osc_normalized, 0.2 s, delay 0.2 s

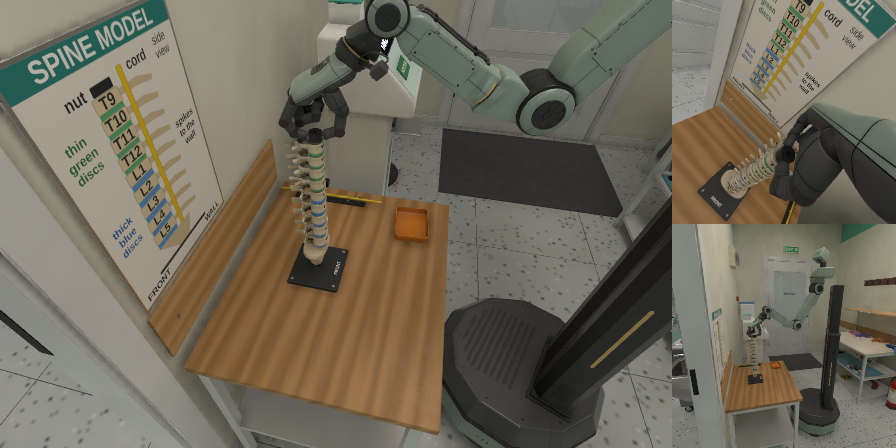R 593 391 416, 1 0 -100, 82 58 1, 15, tips 22 33 128, 24 79 130, 8 54 77, -13 51 68. Base. Camera 164 888 825, 43 -56 -71, -80 -60 -1

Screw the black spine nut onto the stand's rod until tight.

[0.002, 0.007, -0.005, -0.003, -0.001, 0.484, 0.77, 0.000, 0.000, 0.000, 0.000, 0.000, 0.000, 0.000, -0.011, 0.010, 0.000, 0.000, 0.000, 0.000, 0.000, 0.000]
